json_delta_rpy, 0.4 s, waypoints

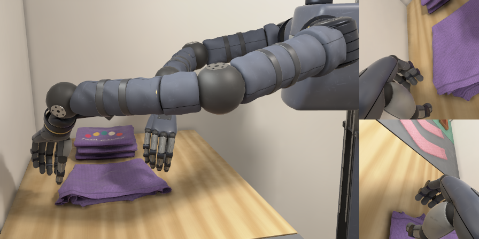R 457 207 882, 13 4 -99, -7 100 3, 44, tips 15 17 124, 21 76 125, 4 76 125, -12 76 121, -28 79 109. L 702 294 884, 14 4 -99, -50 86 -3, 44, tips 15 -17 124, 21 -76 125, 4 -76 125, -12 -77 122, -28 -79 109. Base. Camera 349 1184 1226, 7 -97 -23, -100 -7 -2

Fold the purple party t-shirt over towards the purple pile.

{"right": {"position": {"x": 4.0, "y": 1.4, "z": -62.9}, "rotation": {"roll": -1.2, "pitch": 3.7, "yaw": 1.9}, "thumb": {"thumb_x": -0.1, "thumb_y": 0.1, "thumb_z": 0.0}, "index": {"index_x": 0.0, "index_y": 0.7, "index_z": -0.1}, "middle": {"middle_x": 0.0, "middle_y": 0.1, "middle_z": 0.0}, "little": {"little_x": 0.0, "little_y": 0.2, "little_z": 0.0}}, "left": {"position": {"x": -2.0, "y": -11.1, "z": -63.7}, "rotation": {"roll": -1.3, "pitch": 3.0, "yaw": -2.5}, "thumb": {"thumb_x": -0.1, "thumb_y": 0.1, "thumb_z": 0.3}, "middle": {"middle_x": 0.1, "middle_y": 0.7, "middle_z": -0.2}, "ring": {"ring_x": -0.7, "ring_y": 0.0, "ring_z": -0.3}, "little": {"little_x": -0.3, "little_y": 0.4, "little_z": 0.3}}, "base": {"forward": 0.1, "left": 0.0, "turn_left": 0.0}}
